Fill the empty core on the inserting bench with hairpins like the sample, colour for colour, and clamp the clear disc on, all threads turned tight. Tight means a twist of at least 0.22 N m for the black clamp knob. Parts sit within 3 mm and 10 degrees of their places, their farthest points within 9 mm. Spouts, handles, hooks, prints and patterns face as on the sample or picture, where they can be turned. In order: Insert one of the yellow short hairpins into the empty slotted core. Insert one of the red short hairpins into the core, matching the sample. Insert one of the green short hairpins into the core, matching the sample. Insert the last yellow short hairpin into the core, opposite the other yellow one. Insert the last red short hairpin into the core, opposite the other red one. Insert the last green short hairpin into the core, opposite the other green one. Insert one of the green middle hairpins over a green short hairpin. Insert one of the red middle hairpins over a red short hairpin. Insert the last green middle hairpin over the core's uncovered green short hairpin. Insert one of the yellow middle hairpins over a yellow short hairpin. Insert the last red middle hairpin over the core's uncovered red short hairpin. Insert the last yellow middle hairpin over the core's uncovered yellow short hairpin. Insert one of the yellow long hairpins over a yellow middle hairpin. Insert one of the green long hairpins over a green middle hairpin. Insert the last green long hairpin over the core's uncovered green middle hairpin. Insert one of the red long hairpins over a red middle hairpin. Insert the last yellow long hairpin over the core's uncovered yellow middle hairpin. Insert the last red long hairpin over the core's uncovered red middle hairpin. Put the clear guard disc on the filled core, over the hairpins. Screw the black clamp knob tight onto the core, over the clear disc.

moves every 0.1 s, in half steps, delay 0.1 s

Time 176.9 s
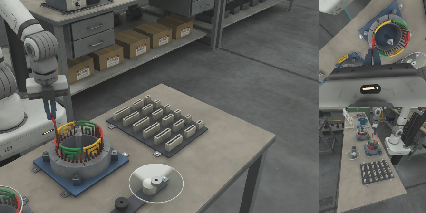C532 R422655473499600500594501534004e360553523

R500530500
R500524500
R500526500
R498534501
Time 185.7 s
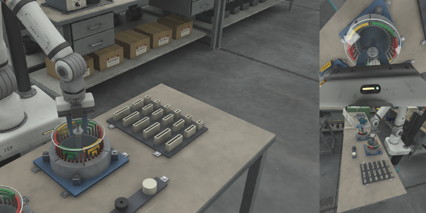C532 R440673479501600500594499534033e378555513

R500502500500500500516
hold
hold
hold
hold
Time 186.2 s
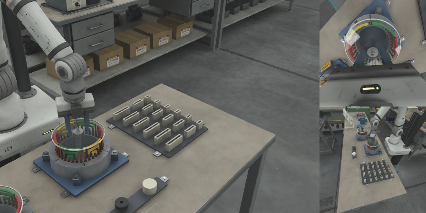C532 R440673479501600500594499534049e378555513

hold
R500492500
R500478500
R511466485500498500500
R530460462500494500500
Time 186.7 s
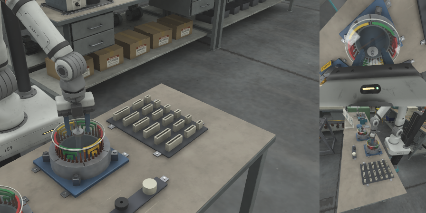C532 R440672479501600500594499534049e377555513

R550472435500490500506
R564492418500488500500
R571512410500488500500
R572526408500486500500
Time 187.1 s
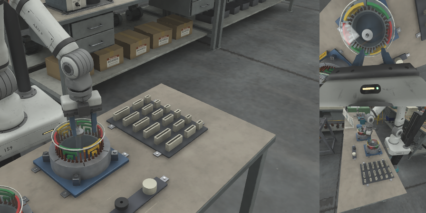C532 R449666467501600500592499539055e383557508

R571532410500486500500
R569536411500486500500
R567542412499488498500
R566548414499488498500
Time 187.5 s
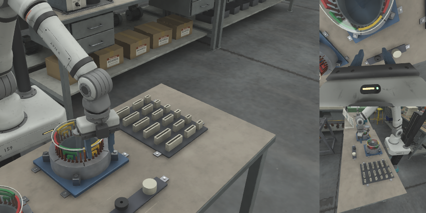C532 R464672449500600501588499548055e400565495

R562556422499488498500
R553566432499488498500
R538564452497490500500
R521550475
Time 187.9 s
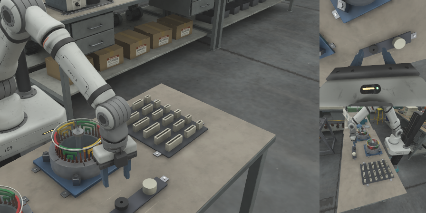C532 R476683432500600501583499555055e413578482

R508530491499498498500
hold
R500502500
hold
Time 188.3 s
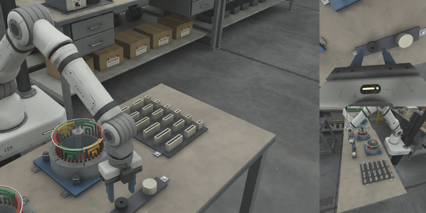C532 R479690429500600500582500558055e418583478

hold
hold
R500510500
R499522498
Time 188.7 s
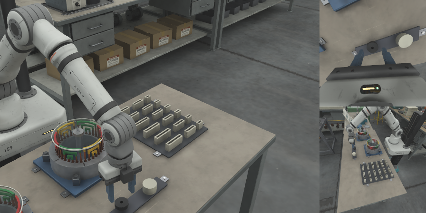C532 R479690429501600500582499558055e417583478

R499536498
R499544498
R500540500
R500528500500500500460
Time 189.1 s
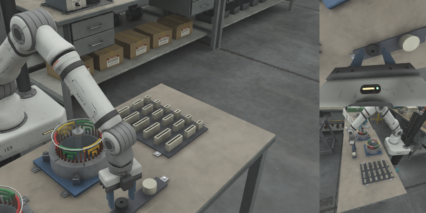C532 R479698428501600500582499557055e419586476

R500514500500500500460
R498506501500500500460
R500502500500500500460
R500502500500500500490
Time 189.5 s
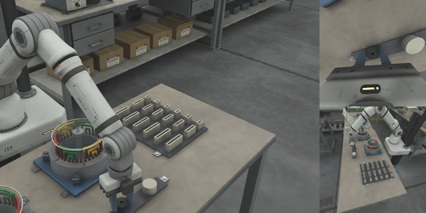C532 R479701428501600500582499557039e421588475

R500502500500500500490
R500502500500500500490
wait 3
R500490500
R498474501
R491446511500496500500
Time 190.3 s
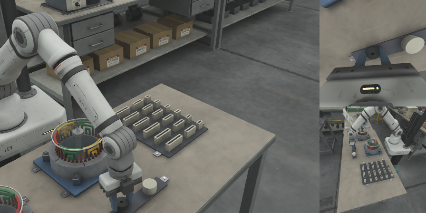C532 R479700428501600500582500557038e421588475

R482424523500494500500
R471416540500490500500
R460420555500490500500
R449428566500488500500
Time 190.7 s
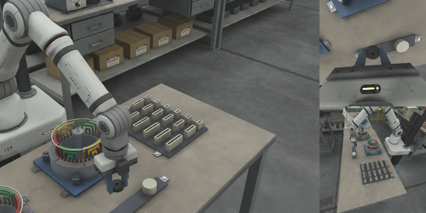C532 R475685434501600500579499562038e414579481

R442436572501488502500
R441444576501488502500
R441450576501488502500
R439452580501488502500
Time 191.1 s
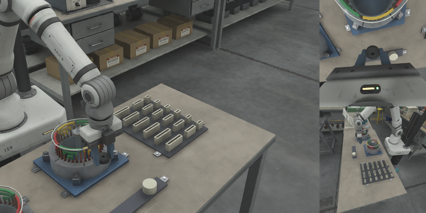C532 R463673449501600500573500568038e401566493

R437456581501490502500
R437460581500488500500
R437464581500488500500
R439474577501490502500
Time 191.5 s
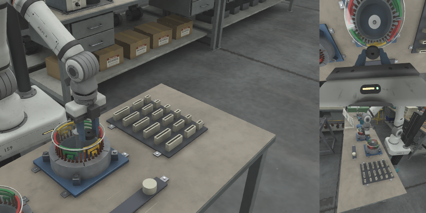C532 R450664466501600499567500574038e386558506

R444486570501492502500
R463504549501494502500
R481514527
R495514509
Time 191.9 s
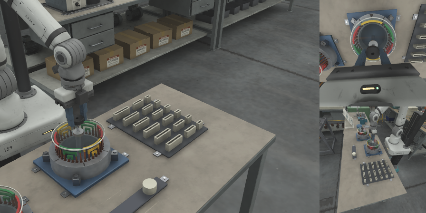C532 R440662478501600500563500577038e373554516

hold
hold
hold
hold
hold
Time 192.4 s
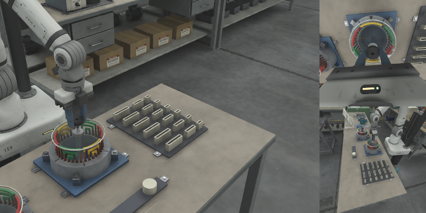C532 R440664479500600500563500577038e373554516

R499506498
R500512500
R500516500
R500516500
R500518500
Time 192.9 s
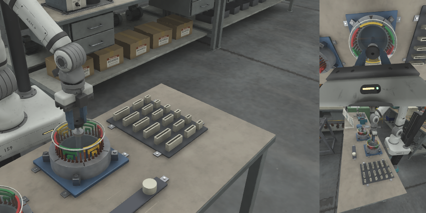C532 R440666479500600500563500577038e374554515

R500518500
R498512501
hold
hold
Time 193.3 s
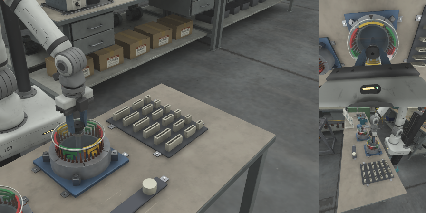C532 R440669479500600500563500577038e375555514

R498504501500526500500
R498504501500554500500
R498504501500582500500
R500504500500600500500
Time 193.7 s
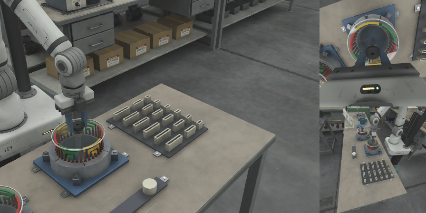C532 R440669478500600500580500560038e375555514

R501504502500610500500
R501504502500610500500
R501504502500610500500
R501504502500612500500
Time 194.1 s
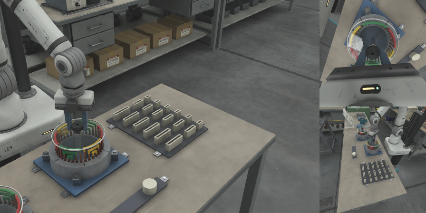C532 R440669478500600500599500489038e376555514

R501504502500612500500
R501504502500612500500
R501504502500612500500
R501504502500612500500
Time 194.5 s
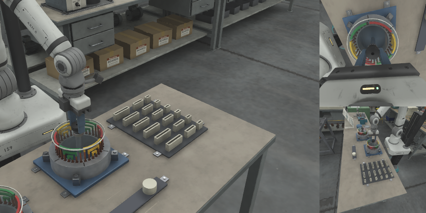C532 R440669479500600500570500428038e375555514

R503504500500610500500
R503504500500610500500
R503502500500612500500
R503502500500612500500
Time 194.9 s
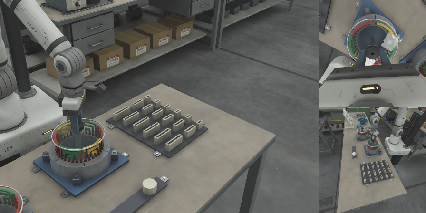C532 R440669479501600500489500401038e375555514

R503502500500612500500
R502502499500612500500
R502502499500612500500
R502502499500610500500
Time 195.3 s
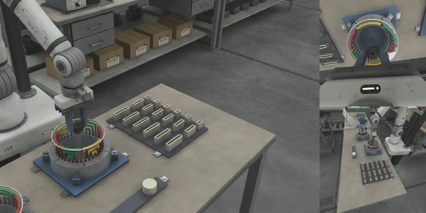C532 R440669479501600500422501437038e375555514

R502502499500610500500
R502502499500612500500
R502502499500612500500
R502502499500612500500
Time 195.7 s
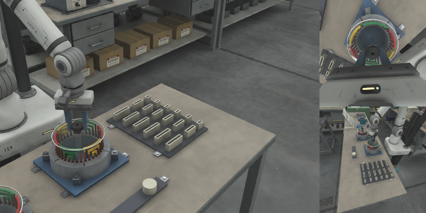C532 R440669479501600500401501510038e375555514

R500502497500610500500
R499502498500610500500
R499502498500612500500
R499502498500612500500
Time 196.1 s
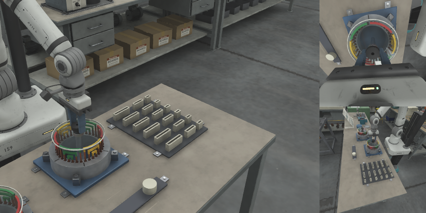C532 R440669479501600500436501577038e375555514

R499502498500612500500
R500502500500608500500
R500502500500594500500
R500502500500574500500
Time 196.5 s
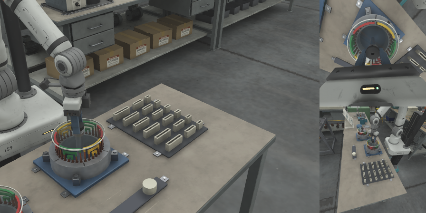C532 R440669479501600500507500600038e375555514

R500502500500544500500
hold
hold
hold
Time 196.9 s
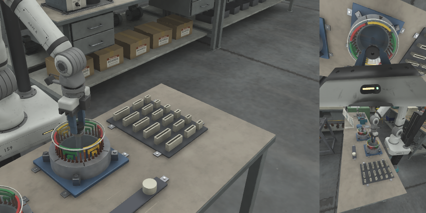C532 R440669479501600500533500595038e375555514

R500502500500500500510
hold
hold
hold
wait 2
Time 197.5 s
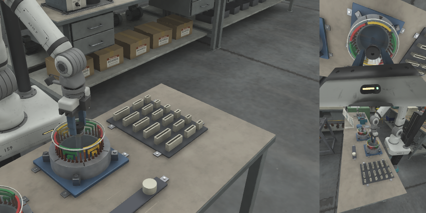C532 R440669479501600500533500595048e376555514

R500498500500486500500
R500500500500460500500
R500500500500430500500
R498500501500406500500
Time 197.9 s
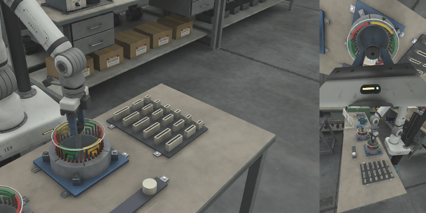C532 R440669479501600500515500599048e376555514

R500500500500394500500
R500500500500388500500
R500500500501386502500
R500498500501386502500
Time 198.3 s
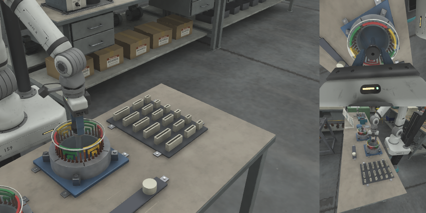C532 R440669479501600500443501582048e376555514

R500498500500386500500
R500500500500386500500
R500500500500388500500
R500500500500388500500
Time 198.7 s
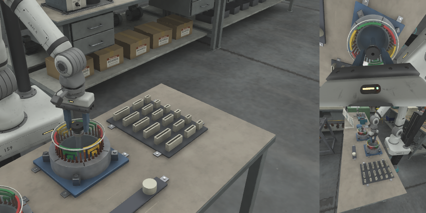C532 R440669479501600500403501525048e376555514

R500500500500386500500
R498500501500386500500
R500500500500386500500
R500500500500388500500
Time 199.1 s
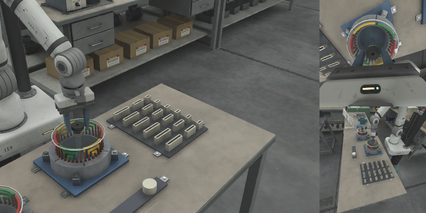C532 R440669479501600500420501439048e375555514

R500500500500388500500
R500500500500386500500
R500500500500386500500
R500500500500386500500
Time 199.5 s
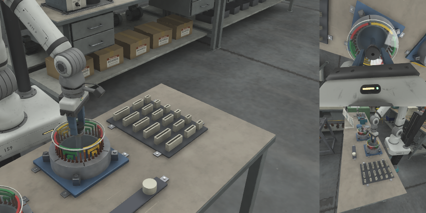C532 R440669479501600500489500401048e375555514

R500500500498386501500
R500498500498386501500
R500498500500388500500
R500500500500388500500
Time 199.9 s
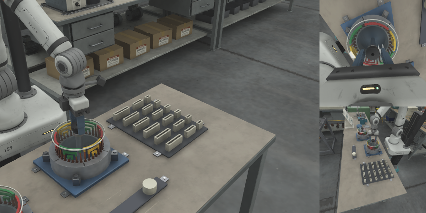C532 R440669479501600500564500423048e376555514

R499500498500396500500
R500500500500412500500
R500500500500440500500
R500500500500472500500
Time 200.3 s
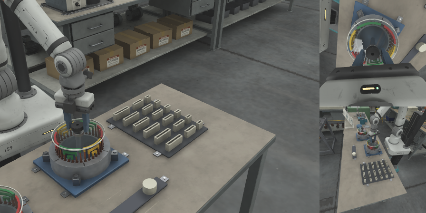C532 R440669479501600500598499481048e376555514

hold
hold
R500500500500500500460
R500500500500500500460
R500500500500500500460
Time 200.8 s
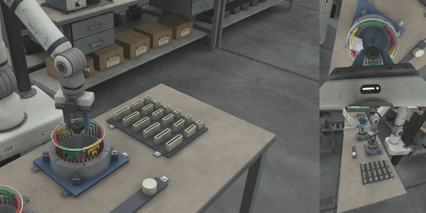C532 R440669479501600500599499487048e376555514

R500500500500500500460
R500500500500500500490
R500500500500500500490
R500500500500516500490
R500500500500540500500
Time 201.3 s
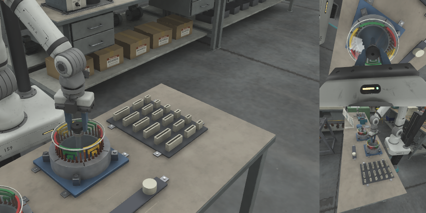C532 R440669479501600500599500487039e376555514

R500500500500570500500
R500500500500594500500
R500500500500608500500
R500498500500612500500
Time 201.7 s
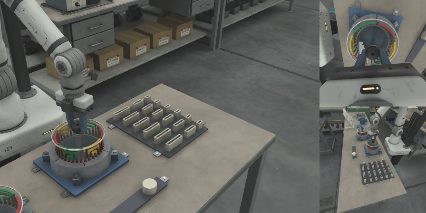C532 R440669479501600500584500446039e376555514

R500498500500614500500
R500498500500614500500
R500498500500614500500
R500498500500614500500
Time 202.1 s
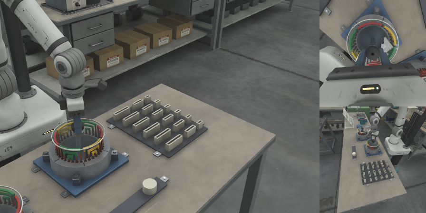C532 R440669479501600500519500402039e376555514

R500498500500614500500
R500498500500614500500
R500498500500614500500
R500498500500614500500
